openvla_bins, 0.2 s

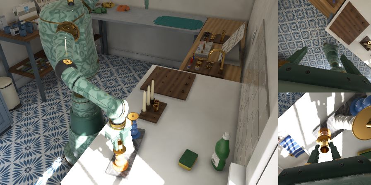R -87 232 1010, 0 81 58, 68 -42 59, 33. L 53 -633 1651, 1 81 58, 2 58 -81, 110. Base. Camera 945, 1 -81 -59

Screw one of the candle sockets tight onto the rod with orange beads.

128 128 128 128 128 128 58 128 128 128 128 128 128 255 128 128 128
